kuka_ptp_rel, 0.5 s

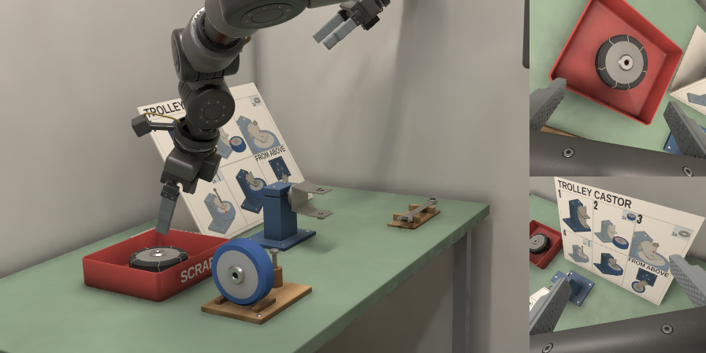R joints 122 -10 135 116 77 -25 -47, 604 -262 369, 66 40 -63, 55 -84 5, 110. L joints 83 40 -109 88 -38 -15 -34, 647 266 141, 44 -21 -87, 15 -94 30, 110. Torso joints 873. Base. Camera -53 1321 472, 44 -87 -22, -89 -45 -4

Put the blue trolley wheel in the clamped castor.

R: PTP_REL {A1 -0.03, A2 -0.04, A3 0.01, A4 -0.09, A5 -0.05, A6 -0.01, A7 0.12}
L: PTP_REL {A1 -1.95, A2 10.72, A3 8.76, A4 -4.02, A5 -9.90, A6 27.40, A7 25.32}
